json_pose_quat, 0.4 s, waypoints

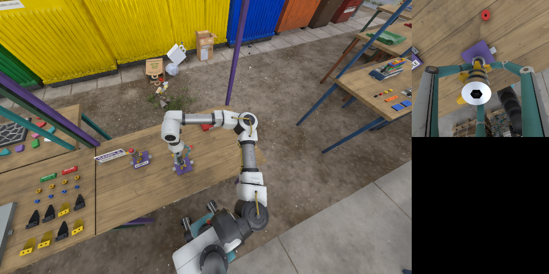R 487 -68 154, 0 0 -100, -93 -37 0, 46, tips 0 -27 198, 27 16 199, -25 15 199. Camera 121 -40 951, 45 -25 -86, -49 -87 0
{"arm": {"position": [0.487, -0.068, 0.154], "rotation": [0.000, -0.829, 0.559, 0.001], "gripper": 0.046, "thumb": [0.000, -0.027, 0.198], "index": [0.027, 0.016, 0.199], "middle": [-0.025, 0.015, 0.199]}}

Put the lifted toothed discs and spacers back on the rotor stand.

{"arm": {"position": [0.488, -0.068, 0.130], "rotation": [0.001, -0.829, 0.559, 0.002], "gripper": 0.031, "thumb": [0.000, -0.002, 0.191], "index": [-0.008, -0.005, 0.185], "middle": [0.009, -0.005, 0.185]}}
